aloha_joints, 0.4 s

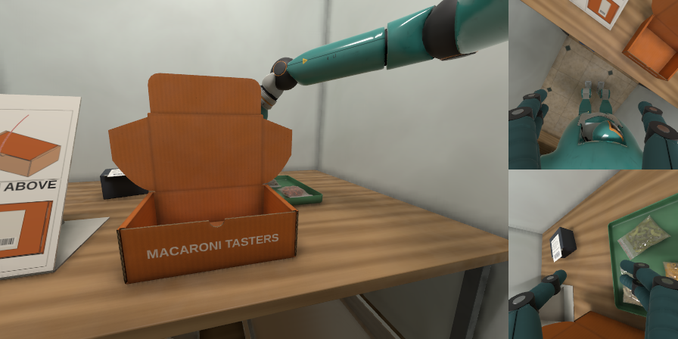R joints 82 93 -63 88 -72 39 -39, 646 -408 169, 65 30 -70, -39 -66 -64, 77, tips 0 -48 146, 12 47 147, -12 47 147. L joints 128 46 -48 103 -59 116 8, 350 42 370, 0 0 -100, 0 -100 0, 126, tips 0 75 145, 12 -74 147, -12 -74 147. Torso joints 419. Base. Head -44 11. Camera 168 -64 205, 71 -68 -20, -69 -72 0
[2.236, 0.800, -0.843, 1.799, -1.032, 2.019, 0.143, 1.00, 0.000, 0.075, 0.145, 0.012, -0.074, 0.147, -0.012, -0.074, 0.147, 1.429, 1.630, -1.098, 1.544, -1.250, 0.686, -0.686, 0.61, 0.000, -0.048, 0.146, 0.012, 0.047, 0.147, -0.012, 0.047, 0.147, 0.419, 0.000, 0.000, 0.000, -0.761, 0.197]

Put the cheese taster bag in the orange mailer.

[2.236, 0.800, -0.843, 1.799, -1.032, 2.019, 0.143, 1.00, 0.000, 0.075, 0.145, 0.012, -0.074, 0.147, -0.012, -0.074, 0.147, 1.520, 1.617, -1.155, 1.555, -1.511, 0.918, -0.632, 0.62, 0.000, -0.048, 0.146, 0.012, 0.047, 0.147, -0.012, 0.047, 0.147, 0.419, 0.000, 0.000, 0.000, -0.759, 0.197]
